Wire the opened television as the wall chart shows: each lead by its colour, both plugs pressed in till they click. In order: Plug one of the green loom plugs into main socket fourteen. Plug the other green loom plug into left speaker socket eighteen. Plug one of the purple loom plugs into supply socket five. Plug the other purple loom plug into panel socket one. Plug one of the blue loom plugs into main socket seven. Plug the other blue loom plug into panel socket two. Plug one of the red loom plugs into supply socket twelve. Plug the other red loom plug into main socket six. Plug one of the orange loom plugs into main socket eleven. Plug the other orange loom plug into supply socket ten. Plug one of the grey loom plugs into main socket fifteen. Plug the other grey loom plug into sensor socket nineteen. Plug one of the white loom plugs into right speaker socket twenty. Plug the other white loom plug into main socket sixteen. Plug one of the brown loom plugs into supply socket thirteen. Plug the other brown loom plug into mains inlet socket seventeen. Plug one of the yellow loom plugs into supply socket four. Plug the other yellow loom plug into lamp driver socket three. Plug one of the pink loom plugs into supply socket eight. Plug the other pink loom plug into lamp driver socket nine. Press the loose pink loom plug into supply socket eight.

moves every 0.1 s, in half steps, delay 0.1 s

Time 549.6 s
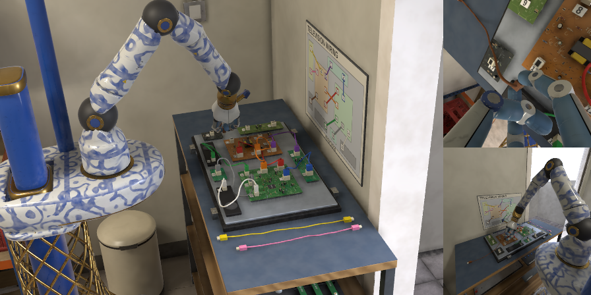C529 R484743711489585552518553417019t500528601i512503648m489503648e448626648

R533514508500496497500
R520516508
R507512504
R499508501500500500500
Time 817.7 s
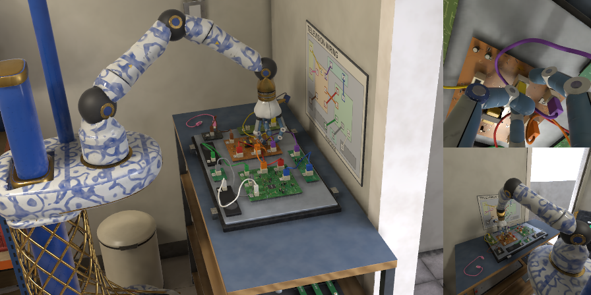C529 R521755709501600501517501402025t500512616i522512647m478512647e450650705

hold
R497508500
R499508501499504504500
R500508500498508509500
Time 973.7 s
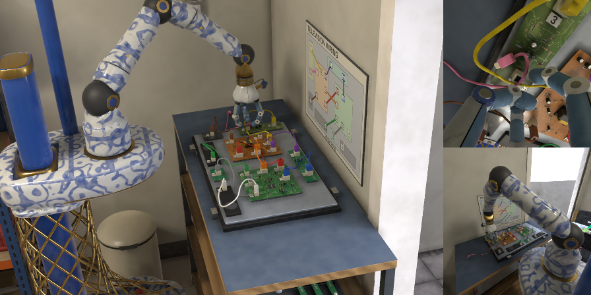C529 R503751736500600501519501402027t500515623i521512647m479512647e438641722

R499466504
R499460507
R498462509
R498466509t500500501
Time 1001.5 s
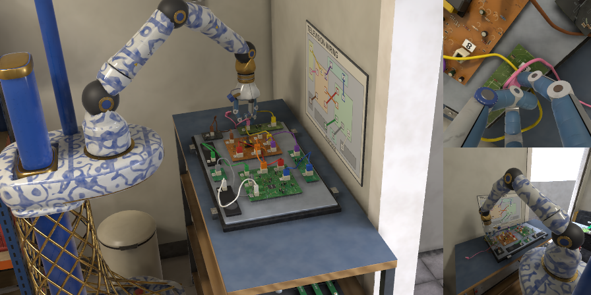C529 R503752737499600492464507593011t500517626i510503648m488499648e452640704

R500512500501504499500
R500514500501502499500
R499514499500494497500
R499514499500488497500
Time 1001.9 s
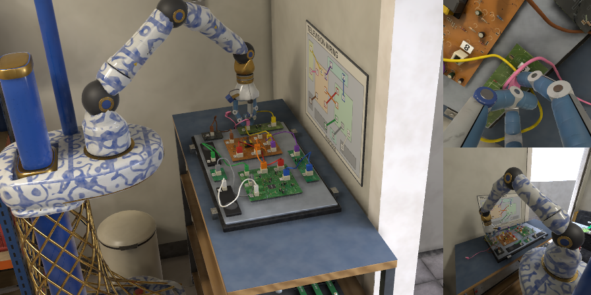C529 R503752737500600493465507593011t500517626i510503647m488498647e451639705

R499514499500490500500
R501514499500498503500
R503510500499506507500
R503512500498512511500
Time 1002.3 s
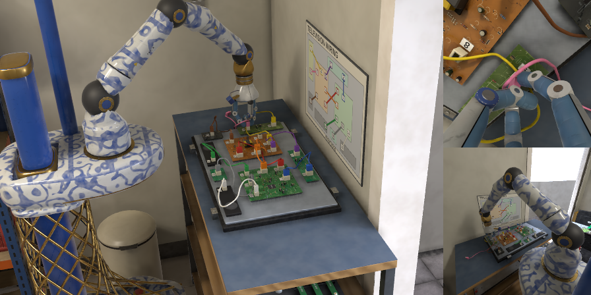C529 R503753737500600493461507592011t500517626i510503648m488498647e451639704

R503514500
R501514499
R500514497501494496500
R497516497502490491500
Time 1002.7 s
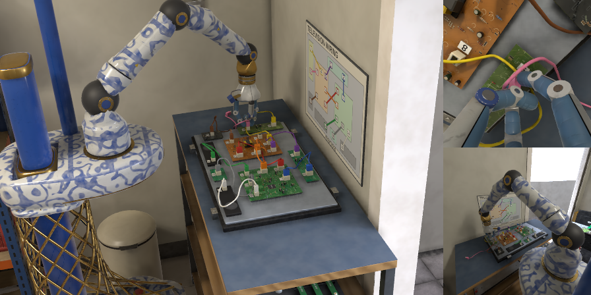C529 R503753737497600492464506593011t500517625i510503648m488498647e453642705

R500516497501496496500
R501516499499502504500
hold
hold
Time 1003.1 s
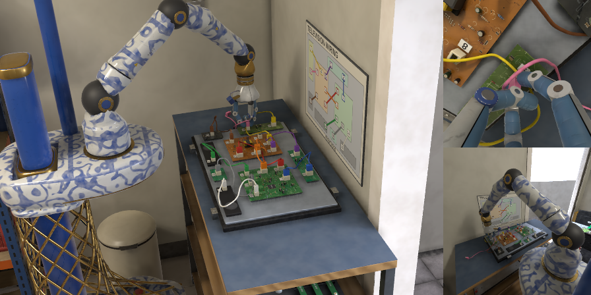C529 R503754737499600492462507592011t500517625i510503648m488498647e452641705

R500512497
R500510497
hold
R501510499
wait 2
Rt500509489i508505500m492505500
hold
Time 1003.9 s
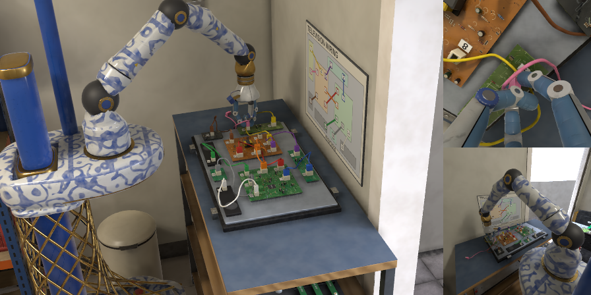C529 R503753737499600492462507592011t500518625i510503648m488498647e452641705

Rt500508490
Rt500503493i508505499m492505499
Rt500501495i507505500m494508500
Rt500501495i504504500m497508500
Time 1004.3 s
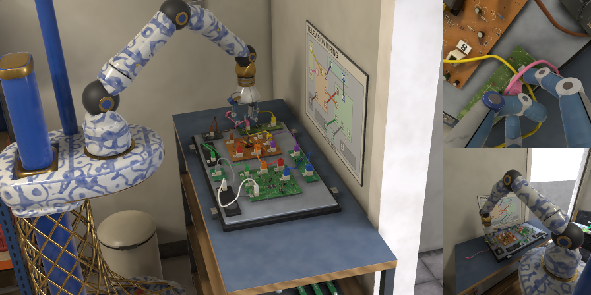C529 R503755737498600492462507592028t500527613i518508647m481503647e453641705

Rt500501495m499507501
Rt500501494m501504500
Rt500501494
Rt500500495i500501499
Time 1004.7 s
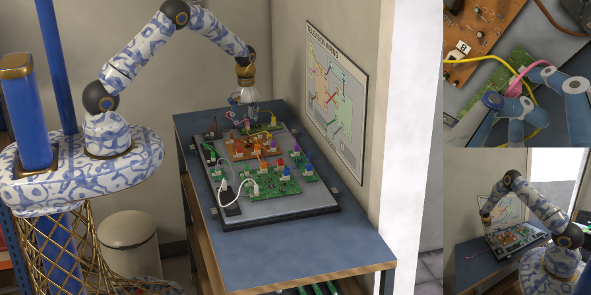C529 R503755737498600492462507592036t500528606i522511647m478511647e453641705

hold
Rt500500499
hold
R499494501
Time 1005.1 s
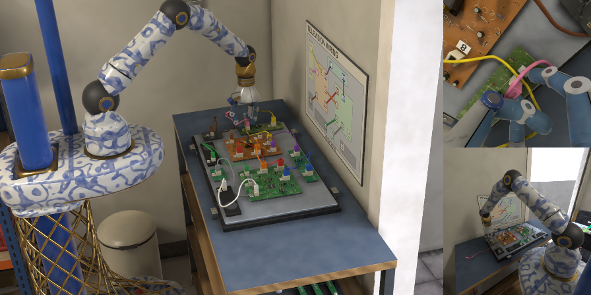C529 R503755737498600492462507592036t500528602i522512646m479512646e453641705

R497484506500502500500
R499468510500506500500
R503456511500510500500
R507448507500522497500
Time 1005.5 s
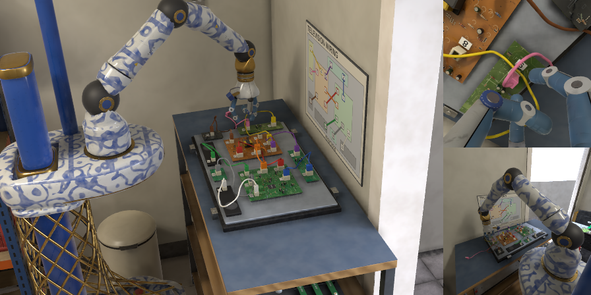C529 R503750739498600492465507593036t500528602i522512646m479512646e451640705

R511450500500534497500
R517464491501546496500
R521480484503556494500
R522494479503564494500
